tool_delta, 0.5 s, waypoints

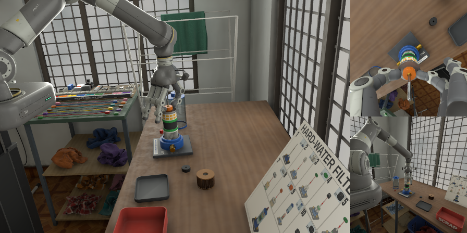R -57 422 1108, 0 100 0, -65 0 -76, 32, tips 0 -28 157, 30 96 176, 0 27 160, -30 99 175. Base. Camera 1437, -3 38 92, 100 8 0

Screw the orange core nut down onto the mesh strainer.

R499499500499501365501t500500500i500502499m500500500r500502499
